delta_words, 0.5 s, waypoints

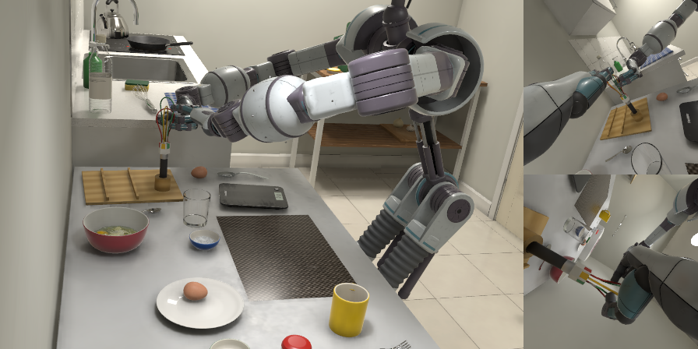R -240 575 1775, -61 -1 -80, 80 -3 -61, 12, tips 25 34 133, 26 79 136, 9 55 84. L -128 568 1581, -29 88 38, 52 48 -71, 35, tips 73 -128 92, 38 -177 119, 6 -190 125. Base. Camera 808, 4 37 93, 99 -11 0

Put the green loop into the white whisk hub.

R right 1 down 4 away 1 tipnear 2 tipleft 1 close 2t500501499i500498499m500500500 L right 0 open 1t500500500i500501500m500501500 B500500500
